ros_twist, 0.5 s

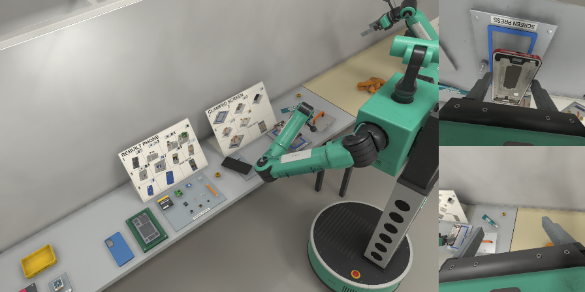R 442 -489 475, 75 14 -65, 14 -99 -5, 110. L 517 35 86, 37 -7 -93, 19 98 0, 75. Base. Camera -225 1181 1357, 54 -45 -71, -71 -70 -9

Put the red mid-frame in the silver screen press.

right_twist: {linear: {x: 0.000, y: -0.001, z: 0.000}, angular: {x: 0.00, y: 0.00, z: 0.00}}
right_gripper: {position: 0.110}
left_twist: {linear: {x: 0.001, y: -0.002, z: -0.007}, angular: {x: 0.00, y: 0.00, z: 0.01}}
left_gripper: {position: 0.071}
cmd_vel: {linear: {x: 0.000, y: 0.000}, angular: {z: 0.000}}
